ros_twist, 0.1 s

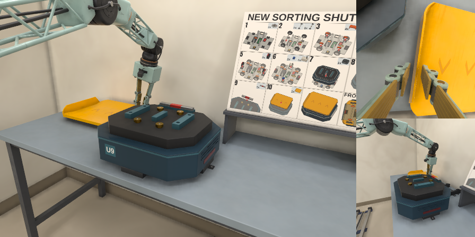R 1097 262 105, 0 23 -97, 1 97 23, 30. Base. Camera 52 -495 510, 84 42 -34, 46 -89 3

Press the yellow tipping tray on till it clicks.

twist: {linear: {x: -0.002, y: 0.031, z: -0.130}, angular: {x: 0.00, y: 0.00, z: 0.00}}
gripper: {position: 0.029}
cmd_vel: {linear: {x: 0.000, y: 0.000}, angular: {z: 0.00}}
